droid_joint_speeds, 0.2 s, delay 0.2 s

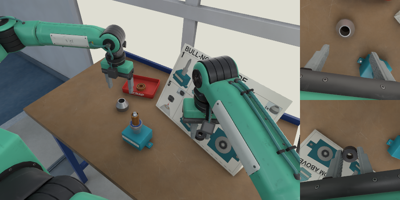R joints -25 95 42 124 102 -101 -160, 407 -444 1014, 0 -1 -100, -31 95 -1, 29. L joints 99 4 -92 83 -81 90 -101, 562 -102 962, -1 0 -100, 0 -100 0, 82. Torso joints 553. Base. Camera 47 -446 1480, 66 28 -70, 37 -93 -2

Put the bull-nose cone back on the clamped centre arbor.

[0.00, 0.00, 0.00, 0.00, 0.00, 0.00, 0.00, 0.83, -0.15, 0.01, -0.10, 0.00, -0.13, -0.13, -0.02, 0.26, 0.000, 0.000, 0.000, 0.00]
